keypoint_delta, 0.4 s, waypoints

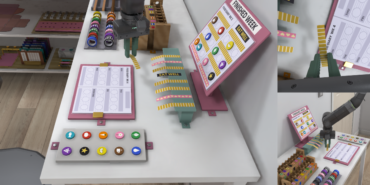R -6 473 747, 0 100 0, -91 0 -41, 15. Camera 564, 3 66 75, 100 -5 0

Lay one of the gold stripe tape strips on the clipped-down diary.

R475536487497499489502499511
